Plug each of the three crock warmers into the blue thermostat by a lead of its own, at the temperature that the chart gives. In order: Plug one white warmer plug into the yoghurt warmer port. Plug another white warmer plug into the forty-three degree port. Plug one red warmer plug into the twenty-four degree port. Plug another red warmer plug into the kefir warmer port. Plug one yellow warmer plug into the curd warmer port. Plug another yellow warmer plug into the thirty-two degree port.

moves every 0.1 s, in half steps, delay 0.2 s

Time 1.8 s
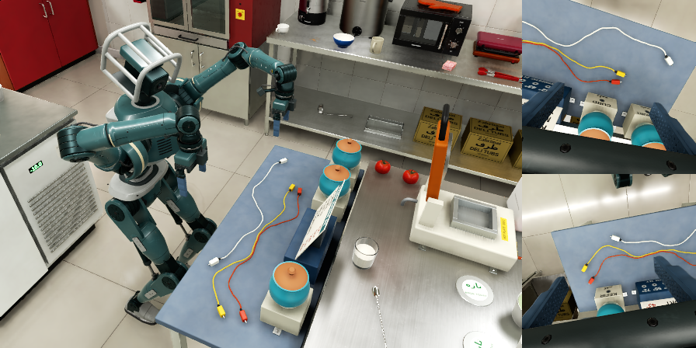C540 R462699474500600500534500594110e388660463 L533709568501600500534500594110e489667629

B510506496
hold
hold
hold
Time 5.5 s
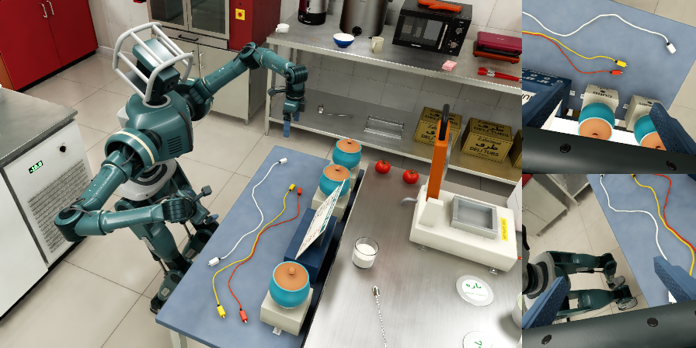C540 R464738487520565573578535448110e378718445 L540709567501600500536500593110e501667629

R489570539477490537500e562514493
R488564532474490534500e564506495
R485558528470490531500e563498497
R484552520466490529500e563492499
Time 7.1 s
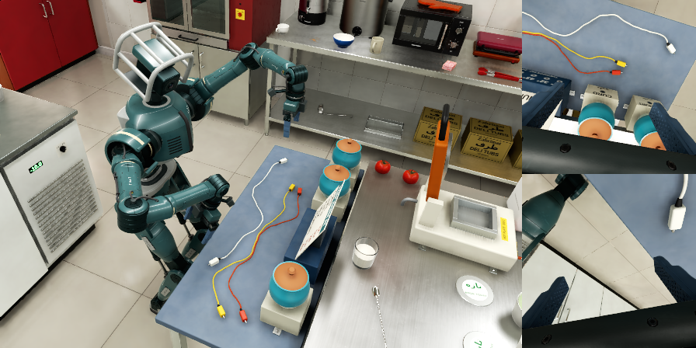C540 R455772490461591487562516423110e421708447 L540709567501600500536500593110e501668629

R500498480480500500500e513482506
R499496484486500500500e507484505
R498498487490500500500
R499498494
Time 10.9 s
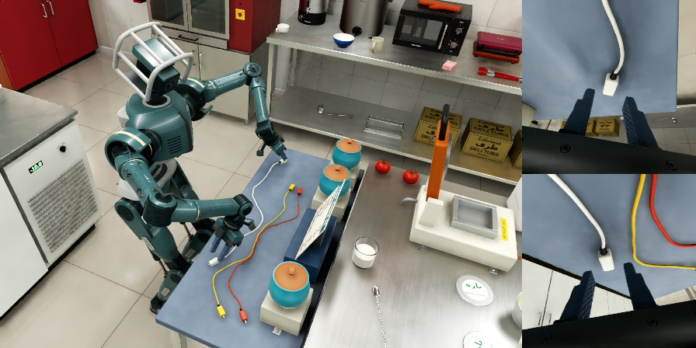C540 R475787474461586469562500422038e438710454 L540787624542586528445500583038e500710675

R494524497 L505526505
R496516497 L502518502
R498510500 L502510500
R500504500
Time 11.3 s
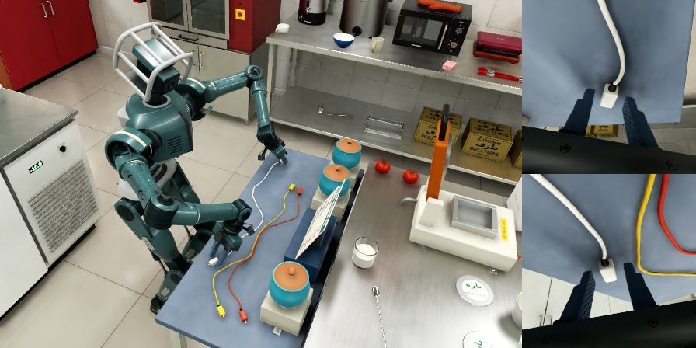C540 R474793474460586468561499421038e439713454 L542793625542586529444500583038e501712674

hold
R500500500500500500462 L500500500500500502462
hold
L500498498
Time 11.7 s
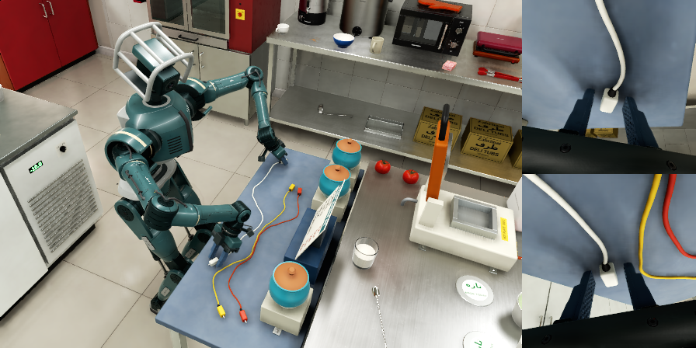C540 R473794474460586468561499421038e439714454 L542794625542586528444500583038e502712673

hold
hold
hold
hold
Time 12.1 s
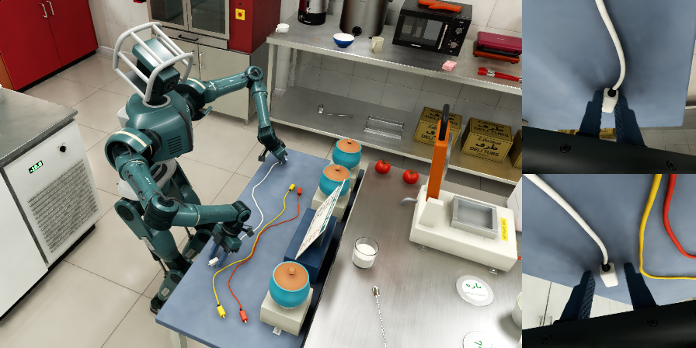C540 R473794474460586468561499421037e439714454 L542794625541587528444499583016e502712673

hold
hold
hold
hold
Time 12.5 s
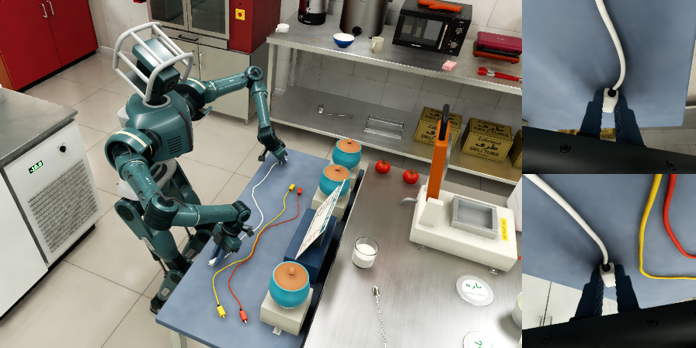C540 R473794474460586468561499421016e439714454 L542794625541587528444499583016e502712673

hold
R500492500500498500500 L500494500
R502484500500496500500 L502488500500504498500
R506470503500490500500 L507478497500510498500
R509460506500482500500 L511472494500516500500
R515450507500474500500e503466505 L520466489500522500500
R521446510500468500500 L527464487500528500500
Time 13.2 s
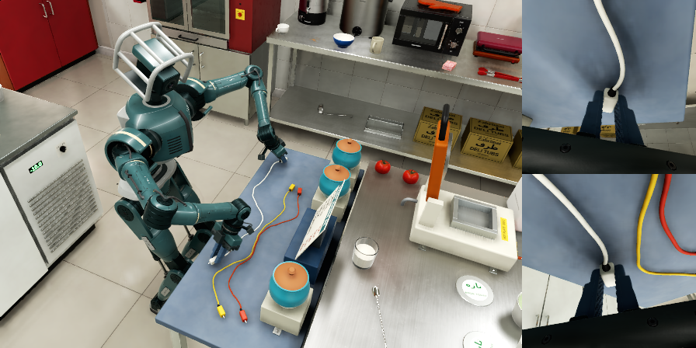C540 R474791474462586467564499423016e438712454 L543792624543586527447500585016e501712674

R524446514500464502500 L534468482500532500500
R528452515500462502500 L538476478500536500500
R532458516500462500500 L543482475500536500500
R534462516500462500500 L546488472498536500500
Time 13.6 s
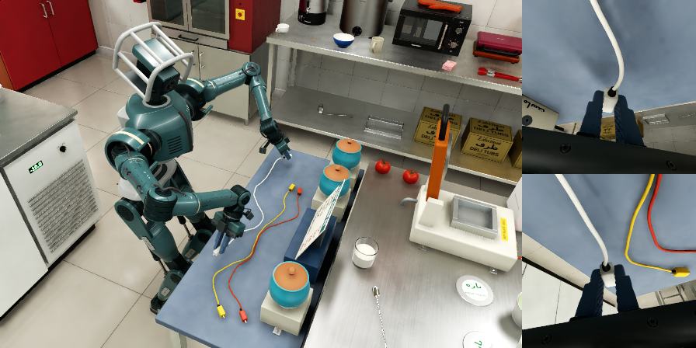C540 R478780476470586459580499440016e439705455 L548785621547586518465499594016e499709677

R535468520502462500500 L550492470498536500500
R537472521500462500500 L552498471500536500500
R539478521500462500500 L552504469500536500500
R541482522500460500500 L554510469500536500500
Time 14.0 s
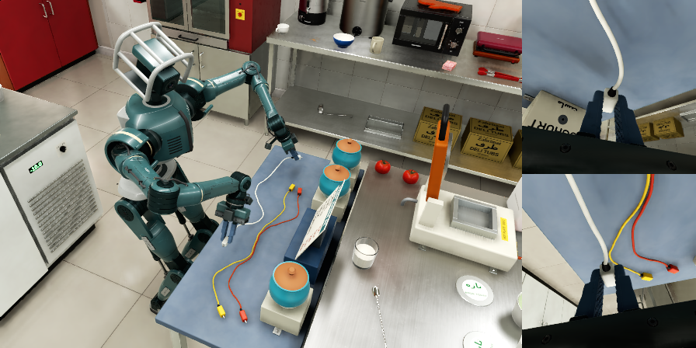C540 R485771480482586453594500465016e442700458 L558782616550586505491500600016e499708676

R543486522500462500500 L554514471500536500500
R545490522500462500500 L554514471500534500500
R545496522500462500500 L547514474500530498500
R547500523500462500500 L540514481500526498500
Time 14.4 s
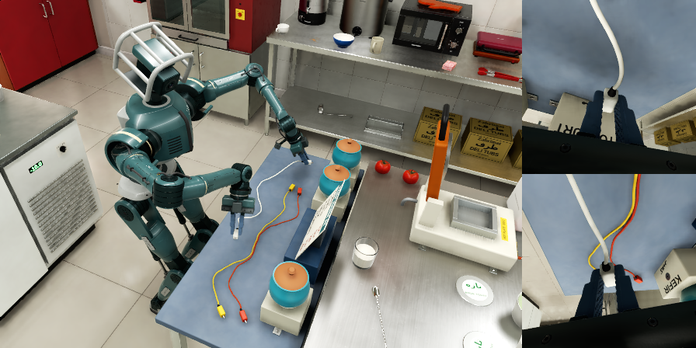C540 R493767485496586449600500493016e445698461 L570784610549587492518499598016e503709672

R547504523500462500500 L526510488500518500500
R547506523502462500500 L516508493500512500500
R547510523502462500500 L509504496
R547514523500460498500e512498512 L502500498
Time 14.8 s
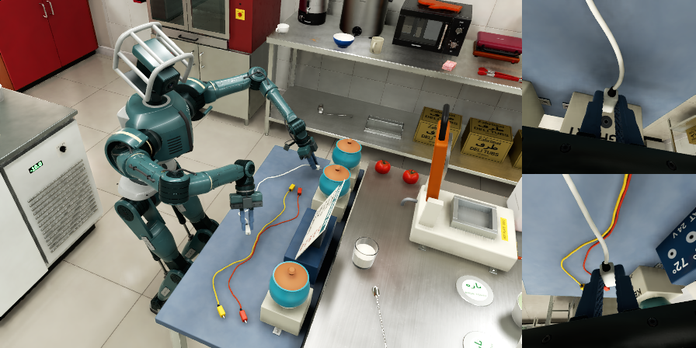C540 R503767489510586450598501521016e449698464 L578786605547587483536499593016e506710666

R547518521500460498500e512504510 Le498494498
R547520519500462500500
R547524519500462500500
R548528517500462500500
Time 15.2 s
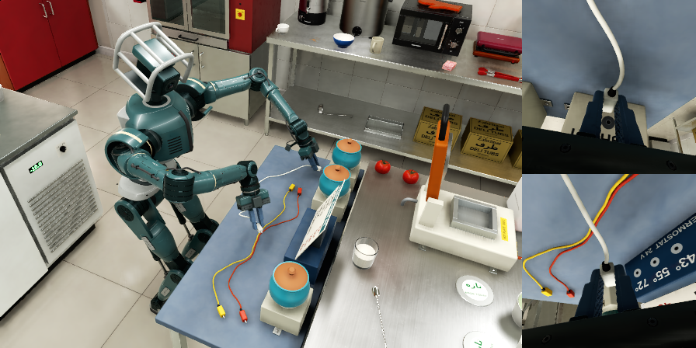C540 R513770494524586455587501549016e452698467 L579787605547586482538499592016e507710666

R546530516500462500500
R544534514500462500500
R545536512500462498500
R543538510502462500500
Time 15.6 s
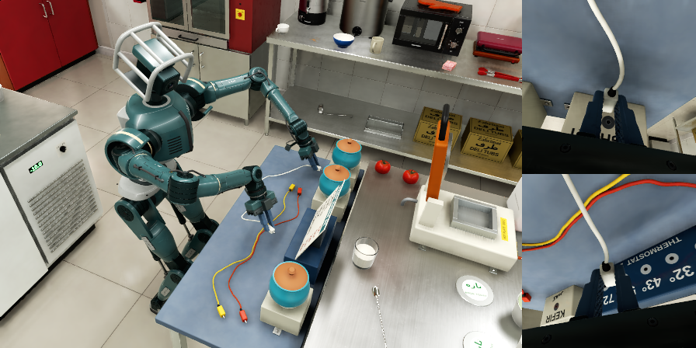C540 R524776498535586464570501571016e454702469 L579787605547586482538499592016e507710666

R537534509502466500500
R530530505500470500500
R522522504500478498500
R514514502500488498500
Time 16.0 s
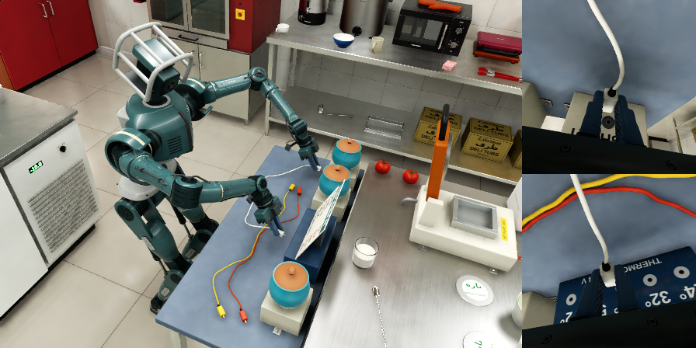C540 R533784500543587475548501587016e456707469 L579787605547586482538499592016e507710666

R506506501500494500500
hold
hold
R503496496500502500500 L506498501
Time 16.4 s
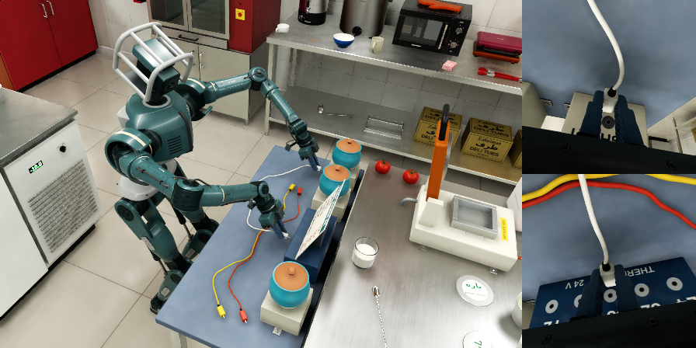C540 R536787501546586480538501593016e456710469 L579787605547586482538499592016e507710666

R506494491 L512496502
R509492485 L518494503498502502500
R511490482500502498500 L522492504
R515492486 L522492502
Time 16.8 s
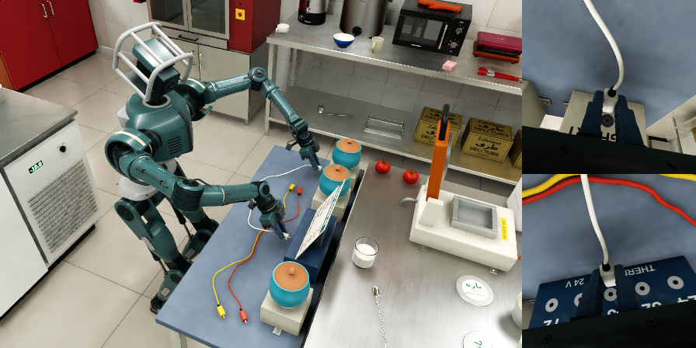C540 R537787500546587480538501592016e456710470 L580786605547587482538499592016e507710665

R516496491 L521496498
R516500493 L519500495
R516500493 L518500493500500498500
R518500491498500498500 L518500491
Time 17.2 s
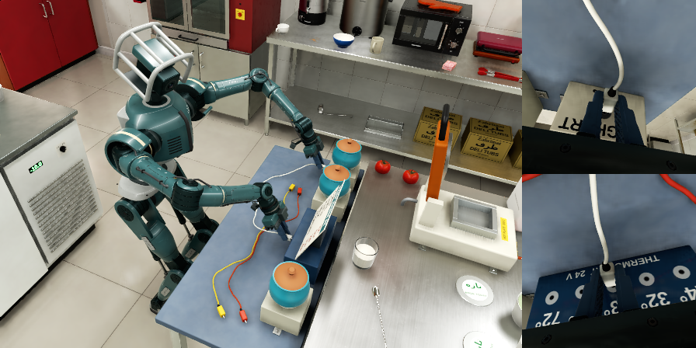C540 R540785497547586480539500592016e456710469 L585785605546587480539500592016e508710663

R524500488 L522500490
R531502485497500495500 L526502488499500496500
R535502484497500493500 L533502488497500493500
R538502482 L535502486
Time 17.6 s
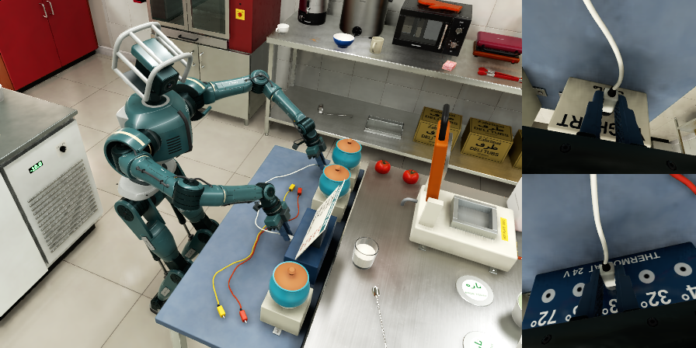C540 R541785497546587480539501592016e457710471 L587785604545587481539500592016e509711660

R538502482 L531502487
R533502486 L531502487497500493500
hold
hold
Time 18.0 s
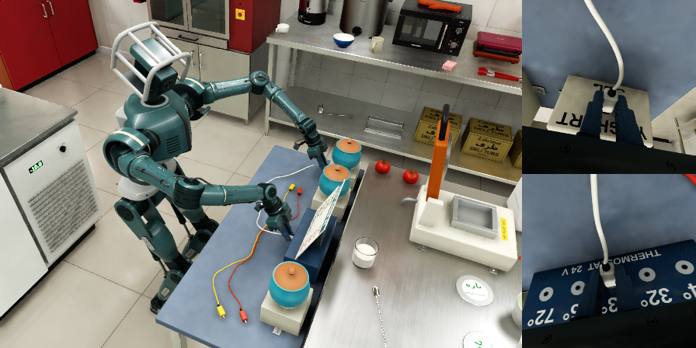C540 R542785496546586480539501592016e458711472 L588785604546587481539500592016e510712659

R529502487 L522502492
R524502488 L513502494499500496500
R516500493499500496500 L505500497498500498500
R507500495 L498500500498500500500
R500500498500500498500 L498500500
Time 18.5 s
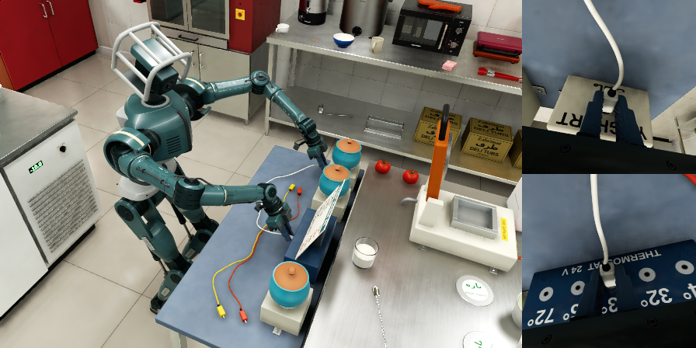C540 R542785496546586479539501592016e458711471 L588785604546587481539499592016e510712659

R498500500 L498500500500500500500
hold
hold
hold
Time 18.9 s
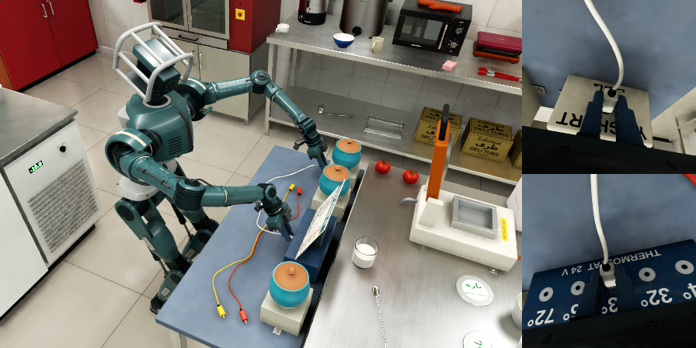C540 R542785496546586480539501592016e457710470 L588785604546587481539500592016e510711661

hold
R498500500500500500516 L498500500500500500516
R500500500 L500500500
hold
hold
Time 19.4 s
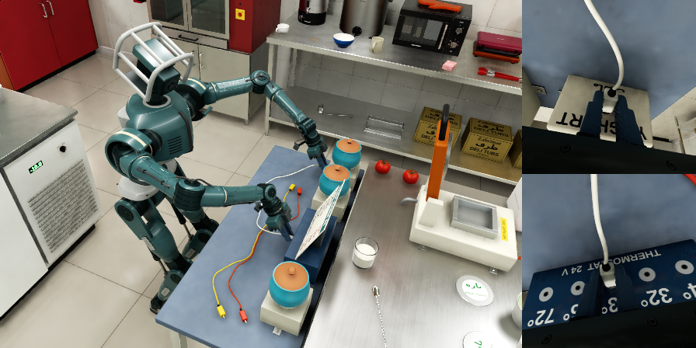C540 R542785496547586480539501592020e457710470 L588785604546587481539500592017e510711660

hold
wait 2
R498494502 L498494502
R494488501 L491486503500498500495
R486480498500502500500 L486478501500494500500
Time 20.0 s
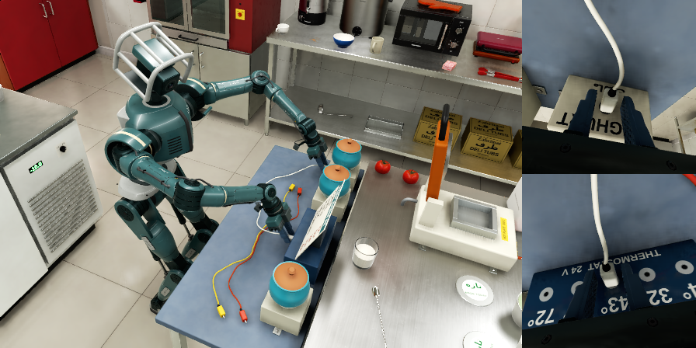C540 R542785496547586480539501592032e457710471 L588785604546587481539500592032e510711660

R477474494500506500506 L480474498500488502500
R469468482500510500500 L476474496500480502500e495478505
R463468467500516500500e472472475 L475476490500472502500e499476494
R457474448502522500500e463474469 L475484483500468502500e505478485
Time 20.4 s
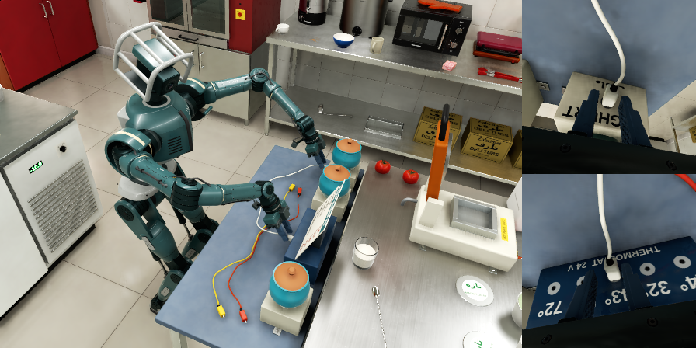C540 R539781496546586479541501591033e455708469 L585781604547587483535500594027e508709662

R451482430502524502500 L475490481500466502500
R450490418500526502500 L475492479500464502500
R449494410500526500500 L476492475498462502500
R450498406500526500500 L474494473498462502500
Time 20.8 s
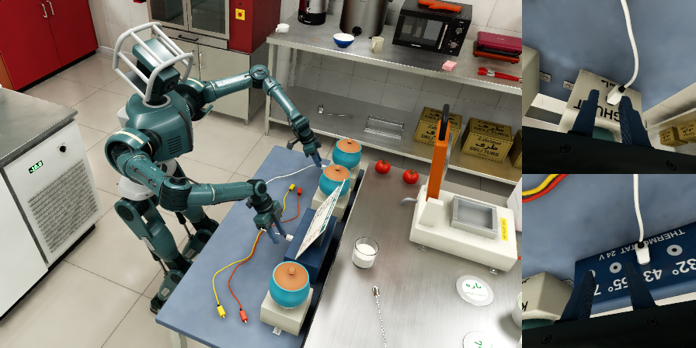C540 R530776485543586473553500584038e448703462 L580777601548587493513501599027e509704660

R452504404500526502500 L474496475499462504500
R454508402500526502500 L476498473499462504500
R454510402500526500500 L476500473500462502500
R454514402500526500500e457502480 L476500473500464502500
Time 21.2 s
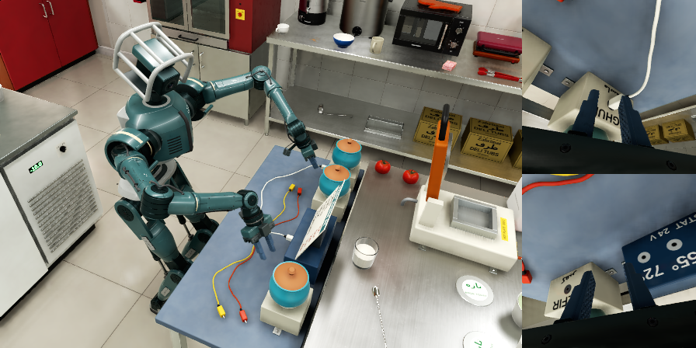C540 R520775465536587465569500573038e436703454 L575776596547588506485502599027e512703653

R456518405500526500500 L477500471498464502500
R458522405498528500500 L477504471498462502500
R457528409500528502500 L477504471500462502500
R462526418500526502500 L477506471499464504500
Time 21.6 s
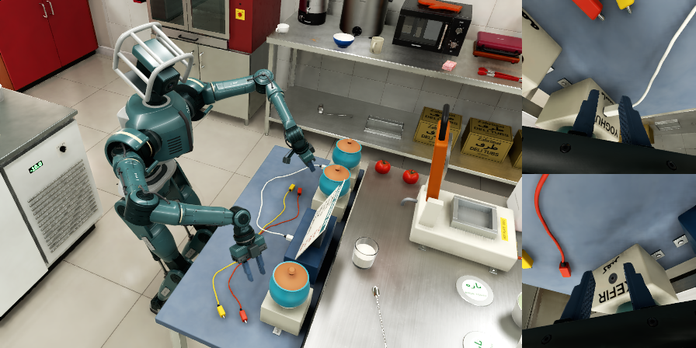C540 R510778444529587459582500558038e426704449 L570776590543589517458503591027e514702644

R469522434500522500500 L479506472497464504500
R478518455500516500500 L479508472498464502500
R485512473500510500500 L479510472500464502500
R492506486498506500500 L480512474500462502500
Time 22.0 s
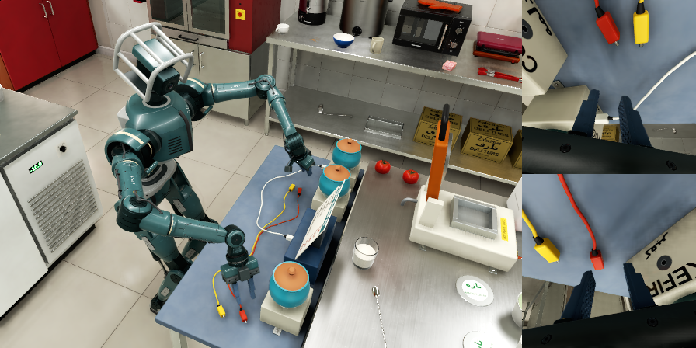C540 R502783427520587455591500541038e422708447 L565777583535590527435503576027e516704633

L482512474500462502500
L482514476500464502500
L484514477498464502500
L484516477498464502500
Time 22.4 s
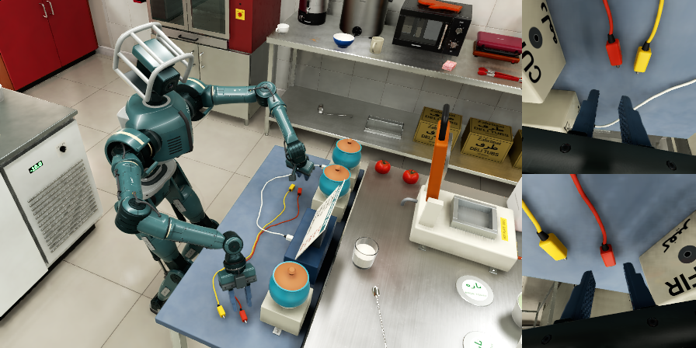C540 R500785423518587453593500536038e421709446 L561779578525590535416502555027e517707623

L485516479500464502500
L487516483500468502500
L490514486500472502500
L494510491500482502500
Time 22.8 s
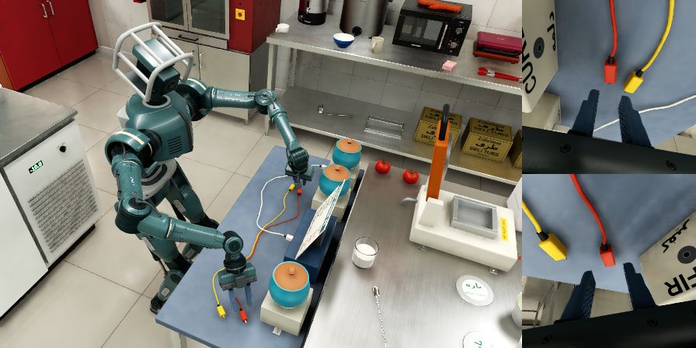C540 R500785423518586453593501537038e421709447 L557782573514591539405501530027e516711615

L497506493498488502500
L498504498
hold
L500500500
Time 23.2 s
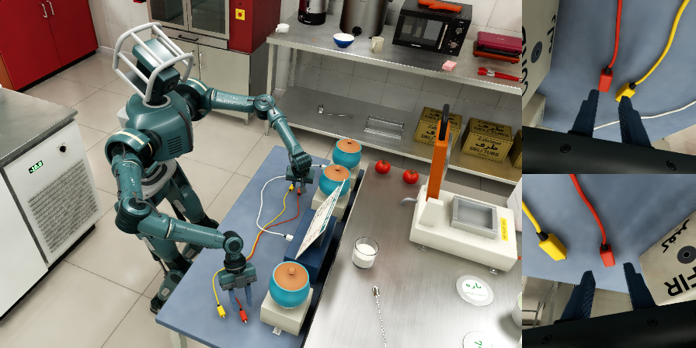C540 R500785423518586453593500537038e421709447 L556785570506591540401500515027e515714610

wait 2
R500506498 L504506501
R502514498 L508514499502502498500
R503526496500498500500 L510526500
R503534494 L510534502
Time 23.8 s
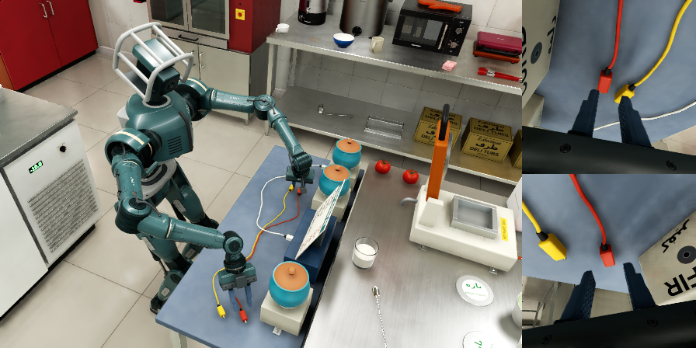C540 R500785423518586453593500537038e421709447 L556785570506592540401500515027e515714610

R501534492 L507534505
R503526494 L503530505
R501518496 L502520502
R500510498 L502512502
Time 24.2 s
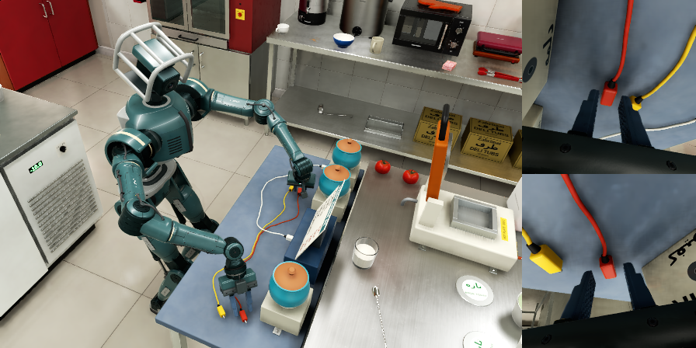C540 R501792422518586453593501537038e423712447 L558792571507591541401500515027e515718608

R500504500
R500502500
R500500500500500500462 L500500500500500500473
hold
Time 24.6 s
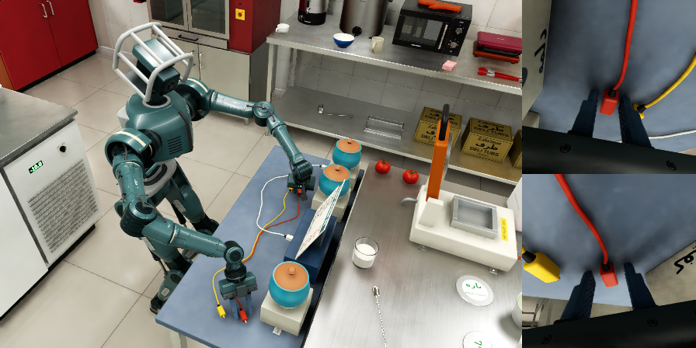C540 R501794421518586453593500537038e424713447 L558795571507591541401500516027e515720608

hold
hold
hold
hold
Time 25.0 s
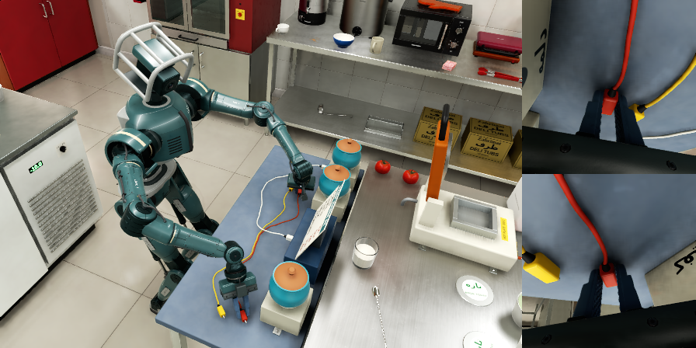C540 R501794421518586453593500537017e424713447 L558795571507591541401500516016e515720608

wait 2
R500492500500498500500 L500492500500502500500
R502482502500496500500 L498482498500504500500
R503466507500490500500 L497466493500510498500e503470505
R502452513500482500500e475476493 L496454491500518500500
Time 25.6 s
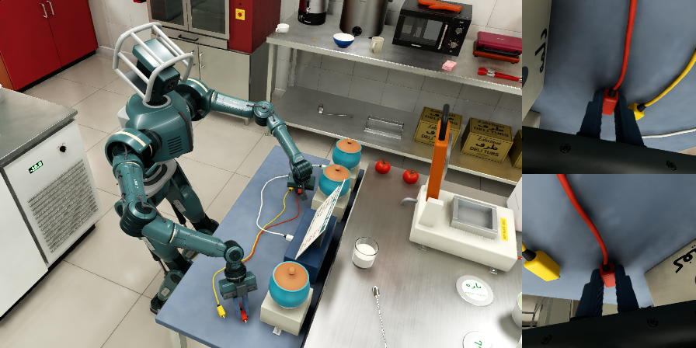C540 R501793421519586453592500538016e424713447 L558794571507591541401500517016e515720608

R503444519502474500500e471472493 L495440485500526500500
R503446527502468500500 L491436480500532500500
R507458532500464500500 L488440476502536500500
R508470536500462500500 L487446471502538502500
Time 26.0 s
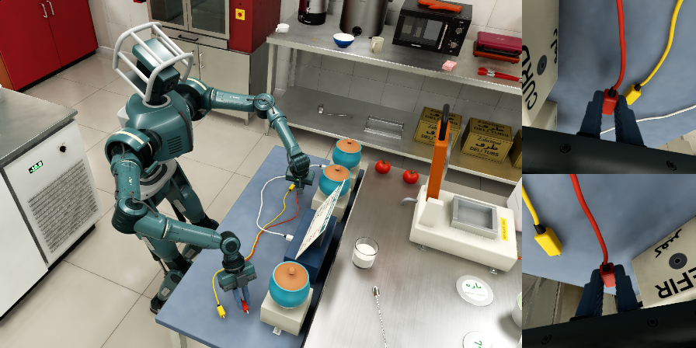C540 R502783424525587457586500552016e419708446 L557783569514591539405501531016e515712610

R509488538500462500500 L486452467500540502500
R511502539500462500500 L484460465500540500500
R518518536500462500500 L482468462500538500500
R521528532500462500500 L481474460500538500500
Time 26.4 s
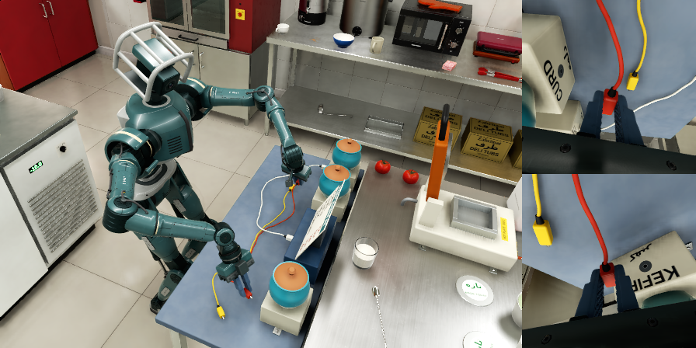C540 R503778432536587466568501574016e413706445 L554772562524591534418500557016e515704611

R522534522500466500500 L481480458500538500500
R522532516502472500500 L481486458500538500500
R519526509502480500500 L481492456500538502500
R513518506500486498500 L481500456500538502500
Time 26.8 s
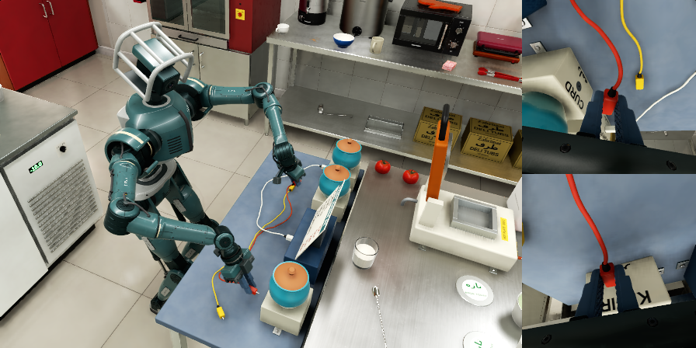C540 R508784438544587476546501589016e414708445 L550766554533591526437500578016e514700610

R506508501 L483506456500538500500
L484510454500538500500
R500500500 L484514454500540500500
L486520455500540500500
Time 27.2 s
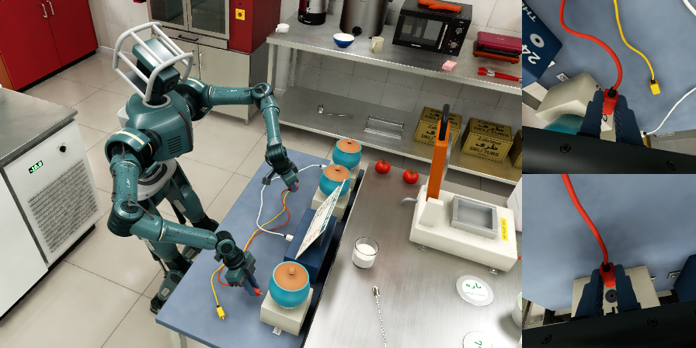C540 R510787439546587481538500592016e416710445 L547767544539591516462499593016e513699607

L488524455498538500500
L490530455498538500500
L493534458500538500500
L495538459500538500500
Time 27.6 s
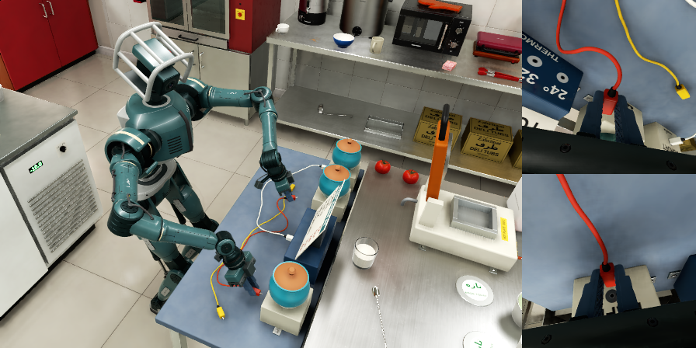C540 R510787439546587481538500592016e416710445 L544771534542591504490500600016e513702604

L499542461500538500500
L500544464500538500500
L502542468500534500500
L503536474500530500500
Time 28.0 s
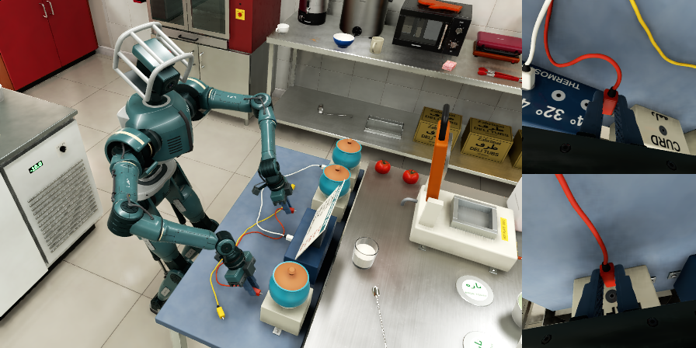C540 R510787439546587481539500592016e416710445 L543780526541591493519499598016e512707601

L503526482500522500500
L504518489498512500500
L501508494498506500500
hold
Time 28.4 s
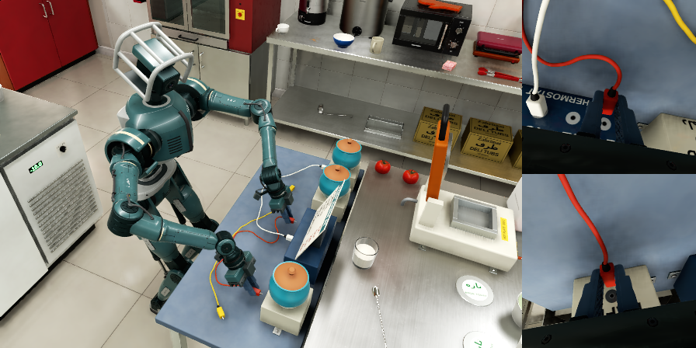C540 R510787439546587481538500592016e416710445 L544787521539591486538499593016e512713599

hold
hold
hold
hold
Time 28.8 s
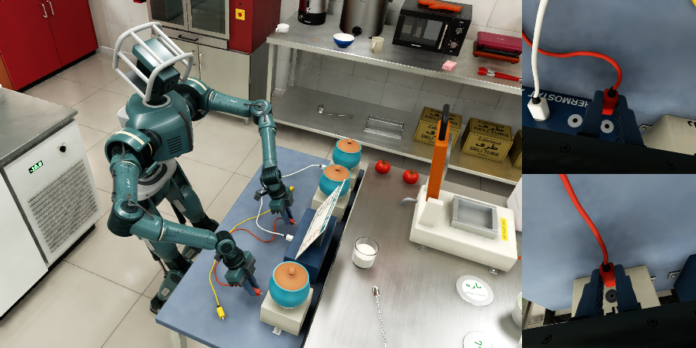C540 R510787439546587481539500592016e416710445 L544787520539591484539499592016e512713599

hold
hold
hold
hold
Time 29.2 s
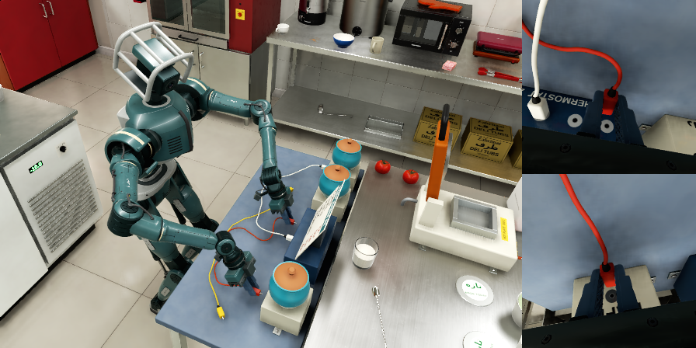C540 R510787439546587481539500592016e416710445 L544787520539591484539499592016e512713599

hold
hold
hold
hold
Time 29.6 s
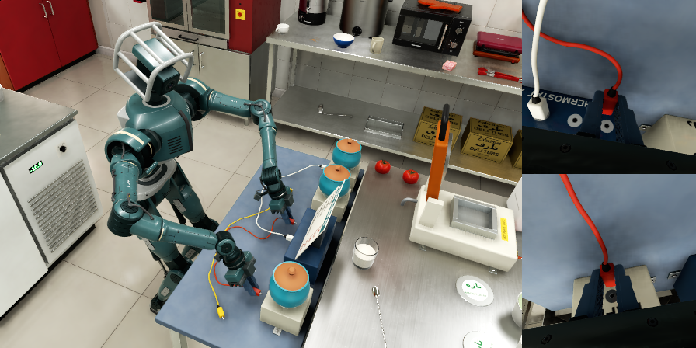C540 R510787439546587481539500592016e416710445 L544787520539591484539499592016e512713599

hold
hold
L502500500
R503496496 L506498501502500502500
R505494493 L510496502
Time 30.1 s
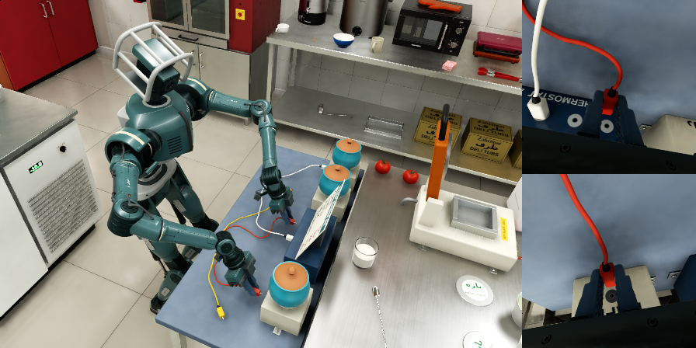C540 R510787439546587481539500592016e416710445 L544787520539591484539499592016e512713599

R510490488 L516494503
R513490486498500502500 L522492502
R516494489 L522492500500498502500
R516498491 L517496495
